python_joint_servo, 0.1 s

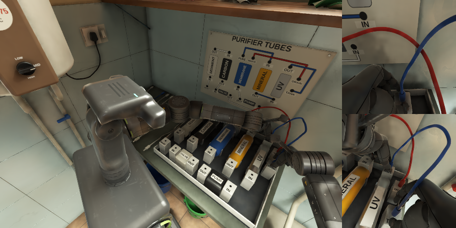R joints 101 52 -85 96 -100 61 -135, 583 -205 1007, 0 25 -97, 99 11 3, 30, tips 15 24 125, 24 69 125, 6 69 125, -10 41 64, -22 40 57. L joints 100 -5 -92 50 52 -61 108, 709 -115 1002, 32 -47 -82, -86 -50 -5, 13, tips 16 -27 124, 15 -67 125, 7 -43 71, -10 -41 64, -22 -40 58. Torso joints 238. Base. Camera 28 -249 1569, 43 63 -65, 82 -57 0
right.servo_j([1.767, 0.916, -1.478, 1.677, -1.754, 1.069, -2.351])
right.gripper.move(0.030)
right.move_thumb(0.015, 0.024, 0.125)
right.move_index(0.024, 0.069, 0.125)
right.move_middle(0.006, 0.069, 0.125)
right.move_ring(-0.010, 0.041, 0.064)
right.move_little(-0.022, 0.040, 0.057)
left.servo_j([1.749, -0.088, -1.605, 0.879, 0.912, -1.062, 1.883])
left.gripper.move(0.013)
left.move_thumb(0.016, -0.027, 0.124)
left.move_index(0.015, -0.067, 0.125)
left.move_middle(0.007, -0.043, 0.071)
left.move_ring(-0.010, -0.041, 0.064)
left.move_little(-0.022, -0.040, 0.058)
torso.move(0.238)
base.move(0.000, 0.000, 0.000)

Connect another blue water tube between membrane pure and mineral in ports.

right.servo_j([1.778, 0.922, -1.469, 1.662, -1.732, 1.084, -2.378])
right.move_thumb(0.015, 0.025, 0.125)
right.move_index(0.025, 0.070, 0.125)
right.move_middle(0.006, 0.068, 0.125)
right.move_ring(-0.010, 0.041, 0.065)
right.move_little(-0.021, 0.040, 0.058)
left.servo_j([1.768, -0.049, -1.594, 0.941, 0.917, -1.091, 1.892])
left.move_index(0.015, -0.066, 0.125)
left.move_middle(0.007, -0.043, 0.072)
left.move_ring(-0.010, -0.041, 0.065)
